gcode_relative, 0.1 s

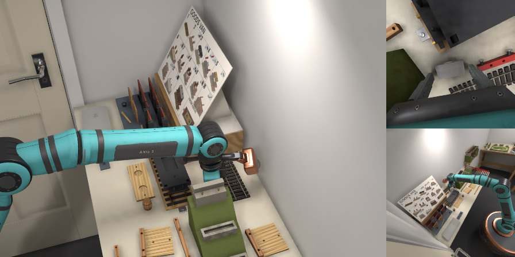R 882 -159 30, 0 0 -100, 43 90 0, 84. Base. Camera 353 -1095 1243, 34 67 -66, 87 -48 -4

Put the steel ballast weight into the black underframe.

G91 G1 X0.0 Y0.1 Z-1.4
